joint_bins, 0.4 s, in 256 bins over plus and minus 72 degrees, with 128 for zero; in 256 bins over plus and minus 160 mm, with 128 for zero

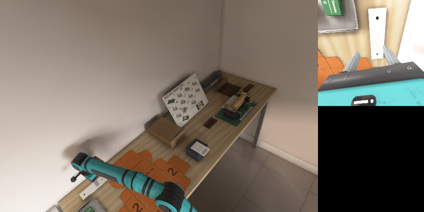R joints 41 26 65 0 86 100, 714 -565 93, 2 -2 -100, 63 -77 3, 67. Base. Camera 357 275 1269, -14 -75 -64, -95 28 -13

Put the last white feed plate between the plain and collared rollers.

128 133 128 128 126 138 156 128 128 128
